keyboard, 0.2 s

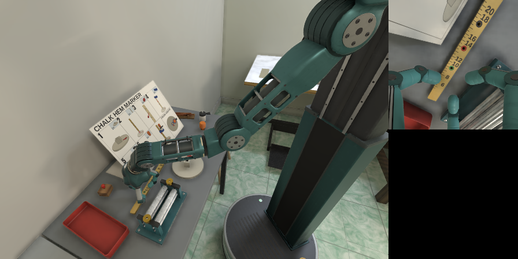R -232 648 420, 1 100 1, 95 0 -32, 42, tips 0 -30 136, 25 14 136, -25 14 136. Base. Camera 1462, -3 63 77, 100 5 0

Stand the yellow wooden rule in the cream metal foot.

> a3 f19 s2
